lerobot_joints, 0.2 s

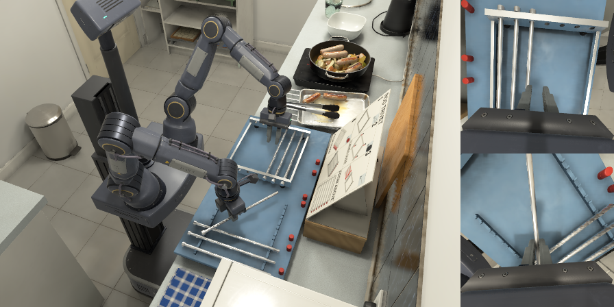R joints -16 21 -8 105 -18 56 -35, 440 -173 116, 4 5 -100, 81 -59 0, 9. L joints 11 22 17 98 -16 62 -79, 459 198 129, 0 -21 -98, -100 1 0, 22. Torso joints 542. Base. Camera 744 -814 1164, -29 62 -73, 92 38 -5
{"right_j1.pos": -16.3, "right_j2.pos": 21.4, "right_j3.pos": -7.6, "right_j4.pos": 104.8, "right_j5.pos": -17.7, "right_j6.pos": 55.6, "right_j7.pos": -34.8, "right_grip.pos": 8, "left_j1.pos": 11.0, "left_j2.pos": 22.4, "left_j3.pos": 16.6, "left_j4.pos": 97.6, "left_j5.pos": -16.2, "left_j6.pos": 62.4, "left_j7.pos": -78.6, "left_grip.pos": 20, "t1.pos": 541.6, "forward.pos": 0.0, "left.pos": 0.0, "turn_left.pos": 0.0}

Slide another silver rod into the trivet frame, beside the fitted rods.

{"right_j1.pos": -14.0, "right_j2.pos": 21.7, "right_j3.pos": -5.3, "right_j4.pos": 104.1, "right_j5.pos": -17.7, "right_j6.pos": 56.3, "right_j7.pos": -44.8, "right_grip.pos": 0, "left_j1.pos": 7.8, "left_j2.pos": 22.5, "left_j3.pos": 17.3, "left_j4.pos": 99.8, "left_j5.pos": -16.5, "left_j6.pos": 60.9, "left_j7.pos": -74.1, "left_grip.pos": 20, "t1.pos": 541.6, "forward.pos": 0.1, "left.pos": -0.1, "turn_left.pos": 0.0}
